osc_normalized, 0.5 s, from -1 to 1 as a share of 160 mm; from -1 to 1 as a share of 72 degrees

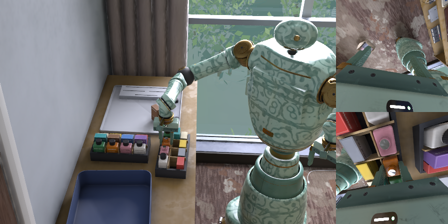R 507 -301 77, 0 0 -100, 68 -73 0, 37. L 284 358 217, 0 0 -100, 0 -100 0, 110. Base. Camera 1547 914 1352, -54 -62 -57, -76 65 0

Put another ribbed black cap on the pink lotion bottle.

[-0.009, -0.004, 0.093, 0.000, 0.000, 0.000, 0.05, 0.000, 0.000, 0.000, 0.000, 0.000, 0.000, -1.00, 0.000, 0.000, 0.000]
